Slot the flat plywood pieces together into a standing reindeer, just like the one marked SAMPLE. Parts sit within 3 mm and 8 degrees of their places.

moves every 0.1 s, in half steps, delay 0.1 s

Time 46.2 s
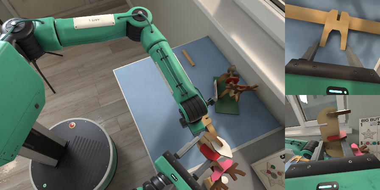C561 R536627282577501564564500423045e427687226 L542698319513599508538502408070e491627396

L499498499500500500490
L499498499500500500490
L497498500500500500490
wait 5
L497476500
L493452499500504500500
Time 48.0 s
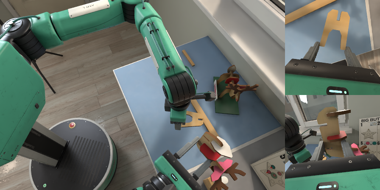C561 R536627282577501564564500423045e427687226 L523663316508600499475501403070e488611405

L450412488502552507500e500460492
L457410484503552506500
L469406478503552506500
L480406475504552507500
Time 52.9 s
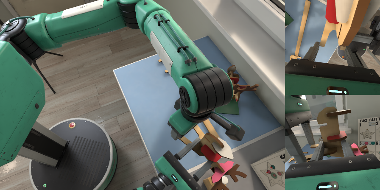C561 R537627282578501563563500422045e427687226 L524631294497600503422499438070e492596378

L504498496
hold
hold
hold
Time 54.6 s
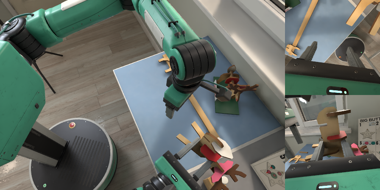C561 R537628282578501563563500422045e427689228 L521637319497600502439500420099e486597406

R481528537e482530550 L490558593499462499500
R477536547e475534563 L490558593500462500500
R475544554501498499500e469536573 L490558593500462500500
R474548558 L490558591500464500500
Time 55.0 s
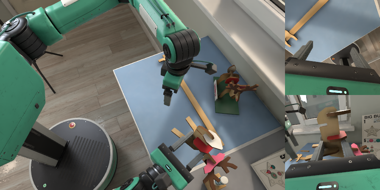C561 R533635291577501563563500423045e421696241 L520650339498600500464499407104e478604425

R471550558 L491558592500462500500
R471550558 L491558592500462500500
R473550557 L491556592501462499500e449520562
R471550558 L490558591501464499500
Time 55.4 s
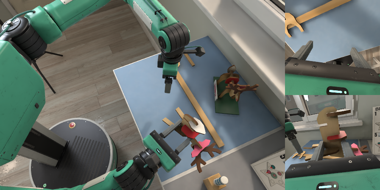C561 R527646303577500564564500423045e412703251 L518663359499600499491499400104e467610440

R471550558 L491556592500462497500
R471548561500498500500e459512530 L490556593501462499500
R473550560e463510515 L489558595501462499500
R473548554e470510505 L490556588501464499500
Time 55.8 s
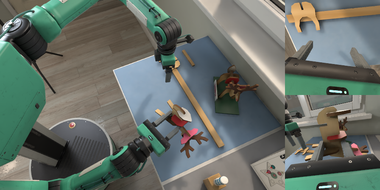C561 R521656317577500564564500423045e404706257 L517675379500600500520500402104e454614452

R475546548e476512502 L493552576500468500500
R478538543e479508507 L494544561500474500500
R483526531e487506504 L496538538501486499500
R488516521e496502499 L497528517501494499500
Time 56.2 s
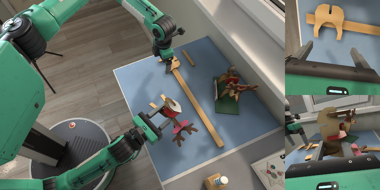C561 R517666327577500564564500423045e399709258 L516687394500600499540499409104e447617457

L497516503
R496500501 L497502500
hold
hold
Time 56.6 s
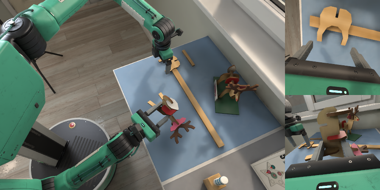C561 R516667329577500564564500423045e398709258 L516690395500600500542500409104e446617457

hold
R499496499
R500496497
hold
hold
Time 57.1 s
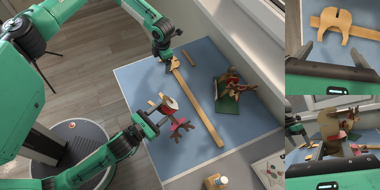C561 R516667329577500564564500423045e398709258 L516690396500600500542500409104e446617457

R497498497
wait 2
L499506501
L499520504500502500500
L500526506
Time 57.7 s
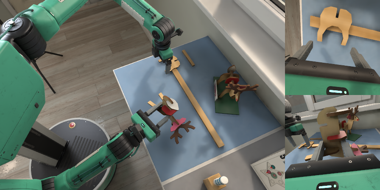C561 R516667328577500564564500423045e398709258 L516691396500600500542500409104e446617457

L500524503500502500500
L499516499
L497510497
L497504497
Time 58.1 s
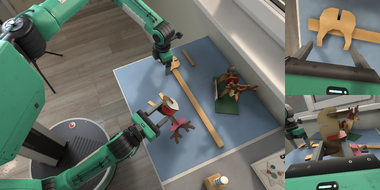C561 R516667328577500564564500423045e398709258 L516696396500600500540500409104e447618457

hold
hold
L497498500500500500460
L497498500500500500460
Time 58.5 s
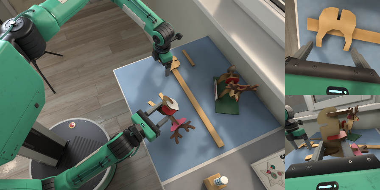C561 R516667328577500564564500423045e398709258 L516697396500600500540500409101e447619457

L499498499500500500460
L499496499500500500460
L499496499500500500490
L497496500500500500490
L499498499501500499490
hold
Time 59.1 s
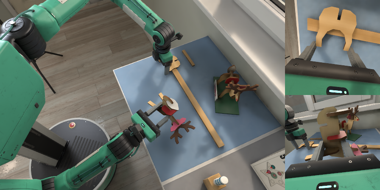C561 R516667328577500564564500423045e398709258 L516697397500600500540500409086e447619457

L497498497500500500500
hold
hold
L497494500
L497474497
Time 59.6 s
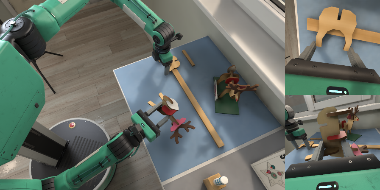C561 R516667328577500564564500423045e398709258 L516697396500600500541500409086e447619457

L493452490500506500500
L483434472500528500500
L470424454500550500500
L461424440500560500500
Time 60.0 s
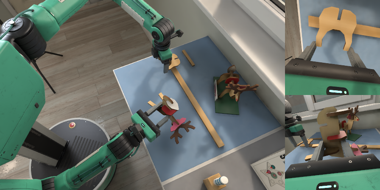C561 R516667328577500564564500423045e398709258 L514686393500600500528499404086e446617457

L457428433500562500500
L458434431500560500500
L458434431500560500500e525480483
L455434431500562500500e529478478
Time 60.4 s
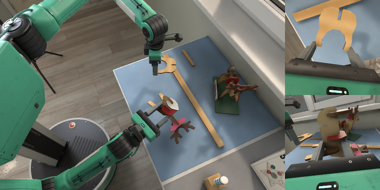C561 R516667328577500564564500423045e398709258 L505672379500600499483500401086e450614455

L454434430499562501500e532478475
L454436427499562501500e538480470
L456442427500560500500e542478465
L466462431500550500500e545484460
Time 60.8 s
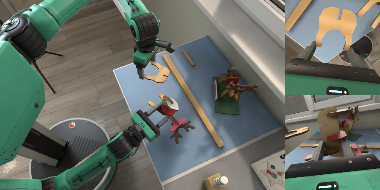C561 R516667328577500564564500423045e398709258 L496658365500600499441499419086e458609449

L481480437500540500500e545486457
L498492451499524501500
L511496463
L510498481500500500500
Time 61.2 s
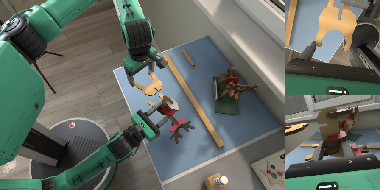C561 R516667328577500564564500423045e398709258 L494655353499600499423499437086e466607441

hold
hold
hold
hold
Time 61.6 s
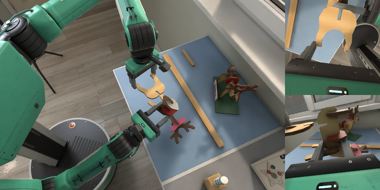C561 R516667329577500564564500423045e398709258 L495655352499600499423499436086e466607440

L501500496
L504500493
L504500493
L504500493
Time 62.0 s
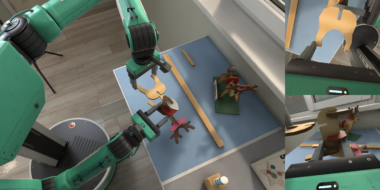C561 R516667328577500564564500423045e398709258 L496655351499600499423499436086e467607439

L507502493
L507502493499500501500
L506500491
L504498490
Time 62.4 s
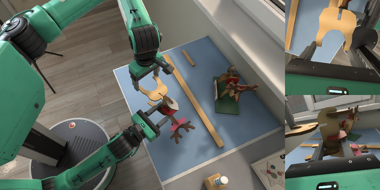C561 R516667328577500564564500423045e398709258 L498656349498600499423498436086e468607438

L504498490
L504498490
L504498490
L506498491
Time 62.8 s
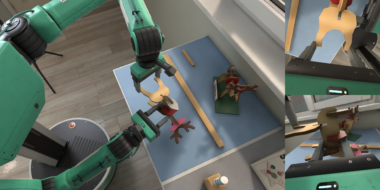C561 R516667328577500564564500423045e398709258 L499656347498600499423498436086e470607436

L504498490
L504498490
L504498490
L504496490
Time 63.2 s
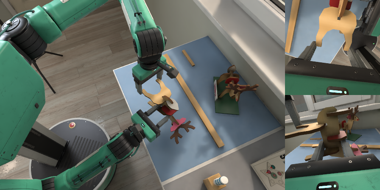C561 R516667328577500564564500423045e398709258 L500656346498600499423498436086e471607435

L504496490
L506498491
L504498490
L505498489
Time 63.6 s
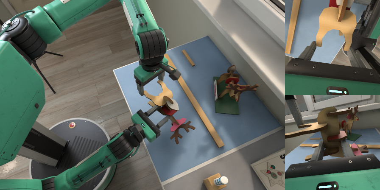C561 R516667328577500564564500423045e398709258 L502656344498600499423498436086e473607433

L504498490
L506498491
L506498491
L504498490
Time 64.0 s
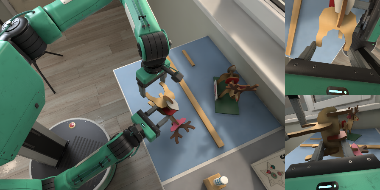C561 R516667328577501564564500423045e398709258 L503656342498600499423498437086e474607431

L503498491
L503498491
hold
hold
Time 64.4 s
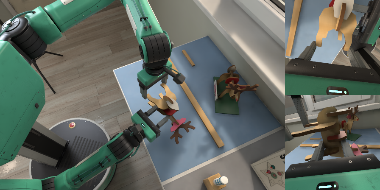C561 R516667328577500564564501423045e398709258 L504656341498600499423498436086e475607430

hold
L499496499501500499514
L499496499501500499513
hold
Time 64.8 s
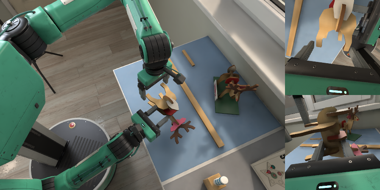C561 R516667328577500564564500423045e398709258 L504656341498600499423498436099e475606430

hold
L496492501
L493478504
L489458509
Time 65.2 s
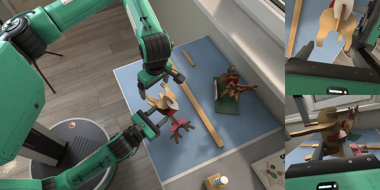C561 R516667328577500564564500423045e398709258 L504654341498600499423498436099e475606430

L486440514e489476511
L488438521e483472517
L492454534500500500500
R499498499 L496476541
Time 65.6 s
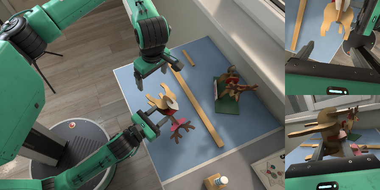C561 R516667328577500564564500423045e398709258 L502643346499600499423499436099e471601434

R503500497496496504500e513494496 L498490537
R504504496492490509500e524490493 L496498527
R508506494487484513500e537484488
R511508491483482517500e551478474
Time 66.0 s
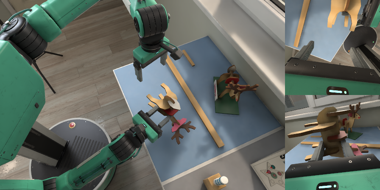C561 R517669328572508569569500428045e402707256 L502642353498600499423498436099e468602438

R513508490480480520500
R513508490478478520500
R513504490476476519500
R513502487476476519500
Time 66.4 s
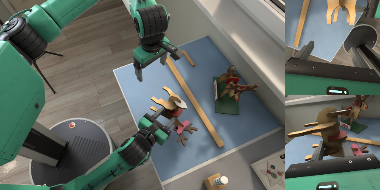C561 R521671326558529576580500440045e416700248 L502642352498600499423498436099e468602438

R513504487476476516500
R511504486476476516500
R511504486473476516500
R513502487472476515500
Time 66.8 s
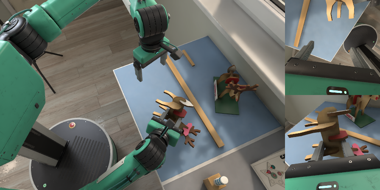C561 R524672324539549578589501455045e430689242 L502642352498600499423498436099e468602438

R514498486472476512500
R512496484473478510500
R511496483472478509500
R512496484472476509500
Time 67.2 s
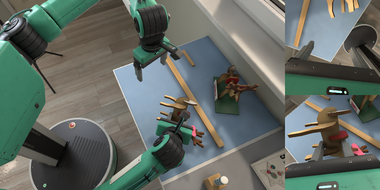C561 R527673321521567571596500471045e441676241 L502642352498600499423498436099e468602438

R514498483470476508500e551424502
R514500483470478505500e545422499
R515502481469478500500e540426505
R515506481469478495500
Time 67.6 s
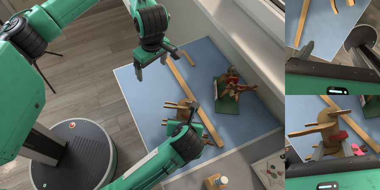C561 R531674318508582556599499488045e451660241 L502642352498600499423498436099e468602438

R515512481470478493500
R517516480470480491500
R518522481470480488500
R521526481470480485500
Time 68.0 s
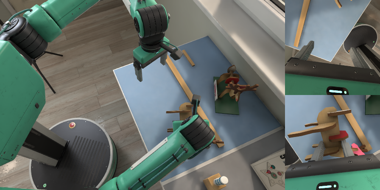C561 R535678314506592538600491505045e455651245 L502642352498600499423498436099e468602438

R521526481471482483500
R521522481474482481500
R520514483476484476500
R517506486483488472500
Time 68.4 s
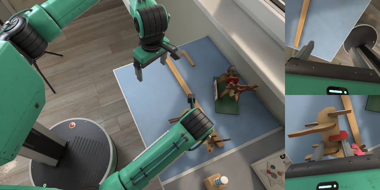C561 R540683311516597520596480521045e456648246 L502642352498600499423498436099e468602438

R506498491495494468500
R493492493504498465500
R484484493508500463500
R479480493511500463500
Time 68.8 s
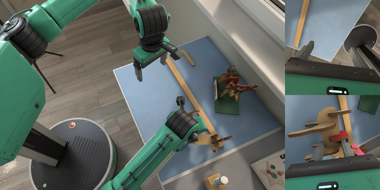C561 R540682309539590521587456523045e452656235 L502642352498600499423498436099e468602438

R474482495511500463500
R473484493508500463500
R473486493508500463500
R472488492509498462500
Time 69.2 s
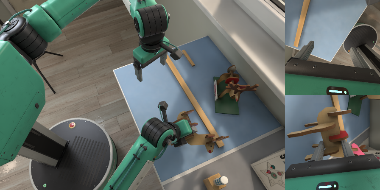C561 R535679308562574526572433519045e444666224 L502642352498600499423498436099e468602438

R472492492511498463500
R472492492511500463500
R473494493509500462500
R472496492509500462500
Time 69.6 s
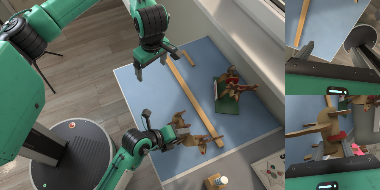C561 R529677307579552532551415514045e433677217 L502642352498600499423498436099e468602438

R472498492509500462500
R472500492509500462500
R472502492508500463500
R474506492509500465500e431556505
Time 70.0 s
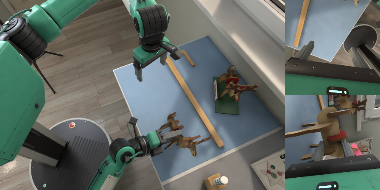C561 R523678305590527535526404507045e419689215 L502642352498600499423498436099e468602438

R476506493509500465500e431554514
R477506495508500469500
R482506496507500476500
R487504496505500483500
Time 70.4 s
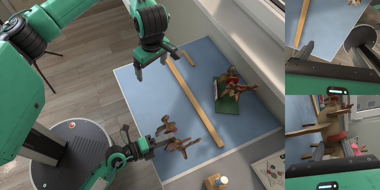C561 R519679304593504536504400501045e405700219 L502642352498600499423498436099e468602438

hold
R497500497
hold
hold
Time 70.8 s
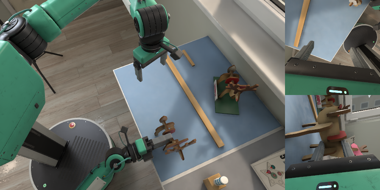C561 R519680304593501536501400500045e403702220 L502642352498600499423498436099e468602438

hold
R497502500
R497506500
R499508499
R499508499
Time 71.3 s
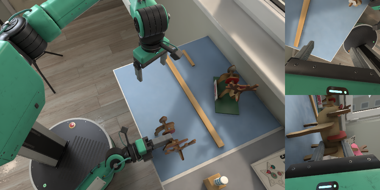C561 R518681304593501536501400500045e402703221 L502642352498600499423498436099e468602438

R499506499
R499498499500500500500
hold
hold
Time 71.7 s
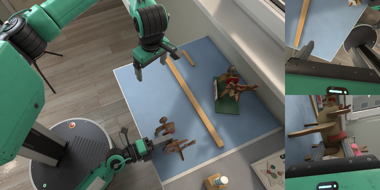C561 R519681304593500536501400500045e401703221 L502642352498600499423498436099e468602438

hold
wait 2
R497498500499500499515
R496498499499500499510
hold
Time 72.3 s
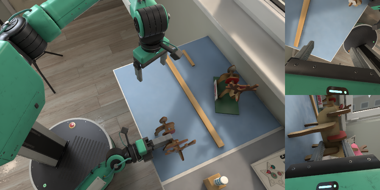C561 R519681304593500536500400500060e401703221 L502642352498600499423498436099e468602438

R490496496
R480498492
R464498485
R452498481
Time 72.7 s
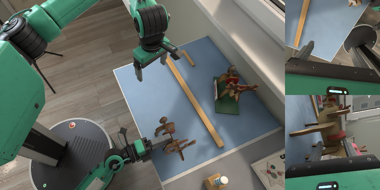C561 R516681303593500536500400500055e398704219 L502642352498600499423498436099e468602438

R443494478e461504471
R436490477e458500465
R437474478500500500500
R445456480
